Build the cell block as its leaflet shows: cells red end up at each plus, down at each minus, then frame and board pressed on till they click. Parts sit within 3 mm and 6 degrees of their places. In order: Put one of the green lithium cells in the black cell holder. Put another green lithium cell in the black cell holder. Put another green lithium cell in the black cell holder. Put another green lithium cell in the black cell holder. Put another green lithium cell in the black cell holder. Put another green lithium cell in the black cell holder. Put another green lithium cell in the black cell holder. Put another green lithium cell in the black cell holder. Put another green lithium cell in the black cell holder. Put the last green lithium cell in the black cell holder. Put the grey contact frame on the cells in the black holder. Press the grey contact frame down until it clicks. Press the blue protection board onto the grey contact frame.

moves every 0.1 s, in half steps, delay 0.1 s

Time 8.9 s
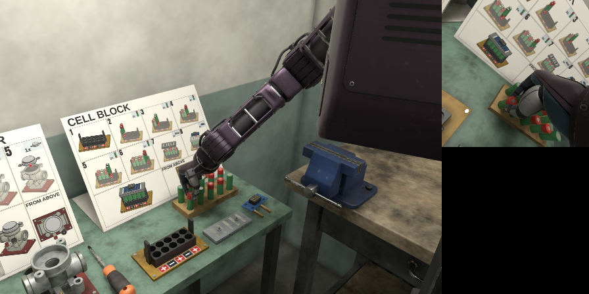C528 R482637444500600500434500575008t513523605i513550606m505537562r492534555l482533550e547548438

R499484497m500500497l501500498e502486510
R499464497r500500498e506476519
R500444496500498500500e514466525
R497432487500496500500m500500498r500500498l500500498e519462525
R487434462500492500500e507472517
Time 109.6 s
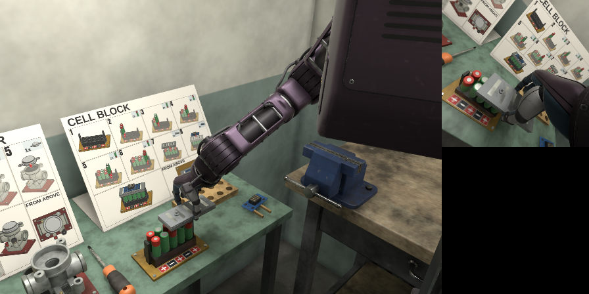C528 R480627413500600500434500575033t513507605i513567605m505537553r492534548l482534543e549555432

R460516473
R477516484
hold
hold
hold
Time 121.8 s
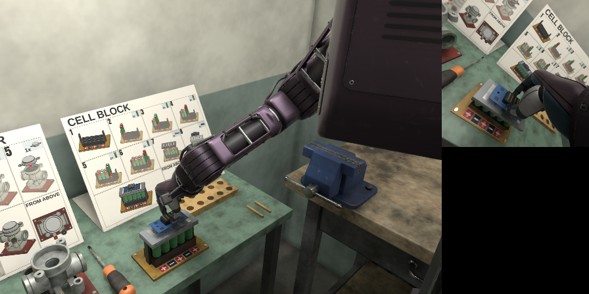C528 R473627408497600503434496575009t513524604i513553605m506538553r492535547l482535543e543560425

R501510498e496498503
R501510498
R500510500
R501498498
hold
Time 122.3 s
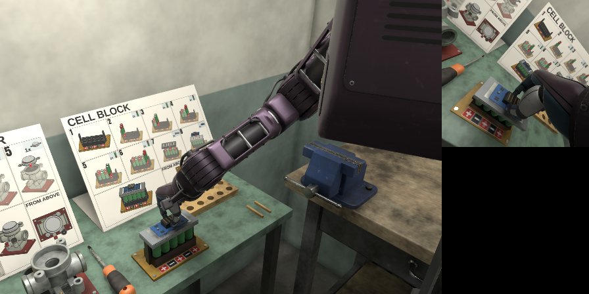C528 R473629408497600503434496575009t512524604i513554605m506538553r492535547l482535543e543561424

hold
R499500497
hold
hold
Rt502517495i503482493m500500501r499501500
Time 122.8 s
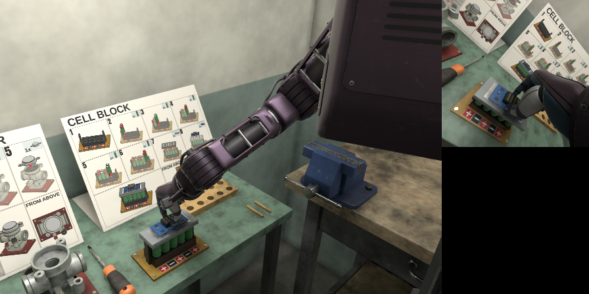C528 R473629408497600503434496575009t512524604i513554605m506538553r492535547l482535543e543561425

Rt503527489i505472487r499501501l500500501
R501500498t505532485i507468482
R501504498t505533484i507468482
R501508498i506468482r500500499
R499510497t504533484m500500499l500500499
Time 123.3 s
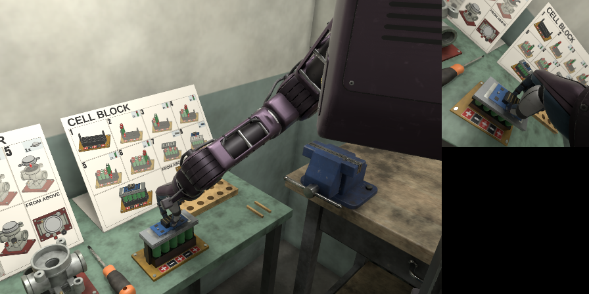C528 R473629408497600503434496575008t513525604i513553605m506538553r491536548l482535544e543561424

R501512498
R501516498
R501520498
R501522498
R497502501500500500500
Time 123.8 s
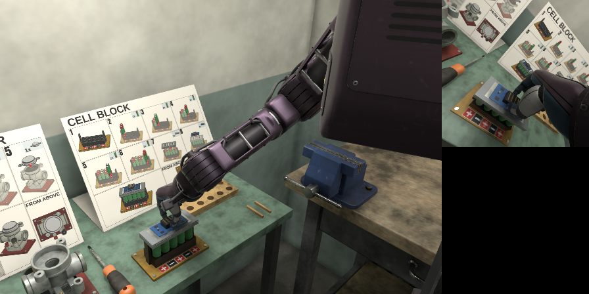C528 R473630408497600503434496575007t512526604i513553605m506538552r491536547l481535543e543561424

R498500499
hold
hold
R498502499
hold
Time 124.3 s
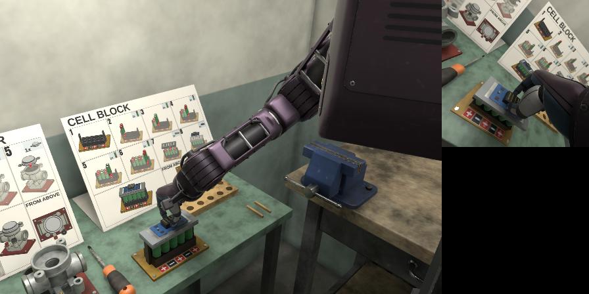C528 R473630408497600502434496575007t512526604i513554605m506538552r491536547l481535543e543561424

hold
R499496497
R501492498
R499490497
hold
hold
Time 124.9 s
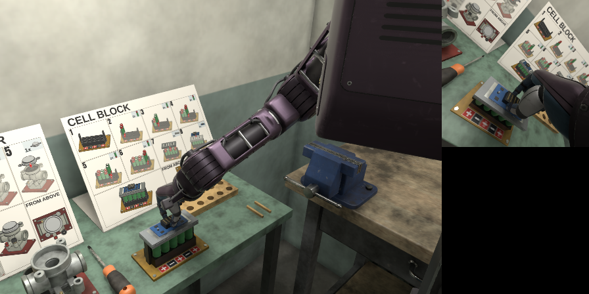C528 R473629408497600502434496575008t513526604i513553605m506538552r491536547l481535543e543561424

R499492497t502519493i503480492
R499494497t500502500i500498500
R499496497t500498500i500502500
Rt500497500i500504500
Rt501492499i501509499m500500502r500500501l500500501
R503496499t501481499i501519499m500499505r500499503l500499503
R503480499t500484500i500514500l501497504
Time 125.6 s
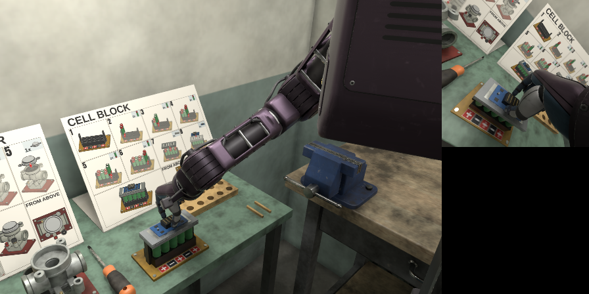C528 R473629408496600503434496575018t513519604i513560605m506538553r491536547l481535543e543561424

R501464498t500491500m500500505r500498505l501499503
R503462499m500500505r500500504l501498503
R504470500m500500505r500500502
R505474503r500500502l501499502
R502472496500498500500e509498504
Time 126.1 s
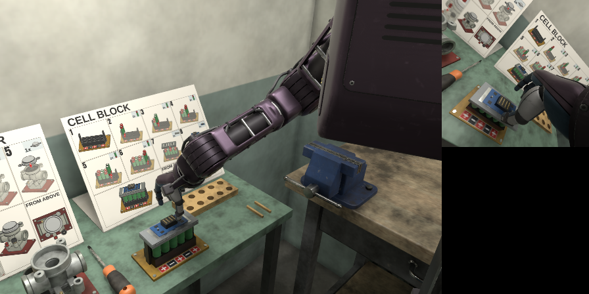C528 R474621408497600503434496575035t513507604i513572605m506537562r491534553l482532548e544559427

R494470486497496501500r500500502e539538462
R510474503500500500500r500500502l500500501e575566426
R536474527e589552433
R549474536503502499500l500501501e578524461
R541478530e555508483
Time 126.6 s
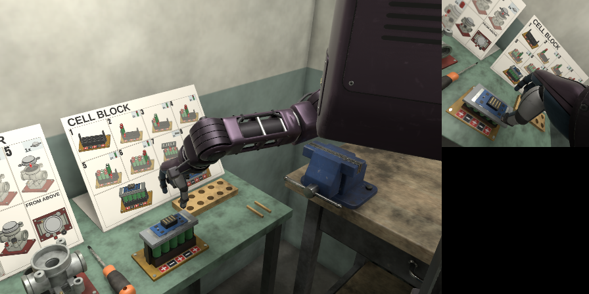C528 R477613410497600502433496574035t513507604i513572605m506537562r492534555l482532550e557567418

R529488519
R512496508
hold
hold
hold
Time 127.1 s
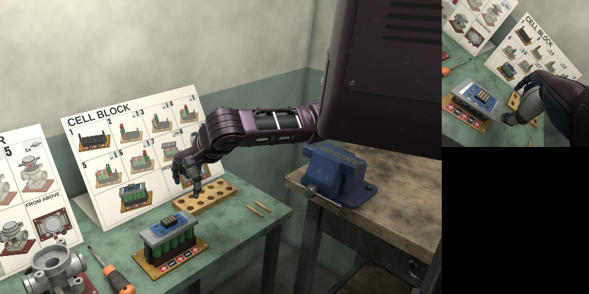C528 R483611414497600502433496574035t513507604i513572605m506537562r492534555l482533550e565568416

hold
hold
hold
hold
hold
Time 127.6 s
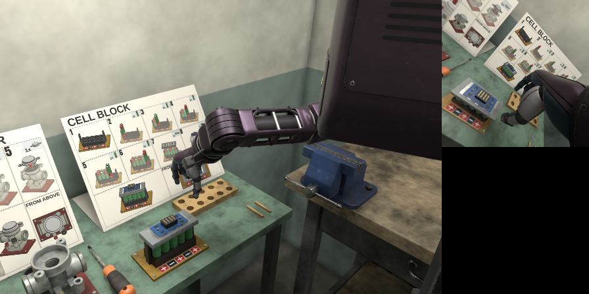C528 R483611414497600502433496575035t513507604i513572605m506537562r492534555l482533550e565568416

hold
hold
hold
hold
hold
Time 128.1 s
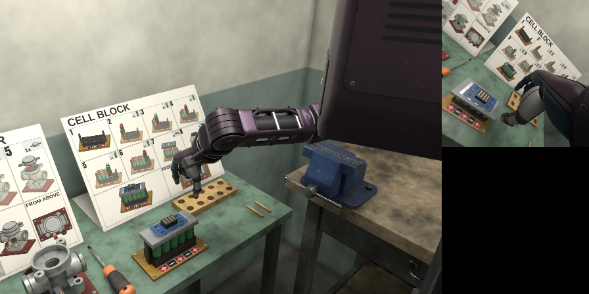C528 R483611414497600502433496575035t513507604i513572605m506537562r492534555l482533550e565568416

done
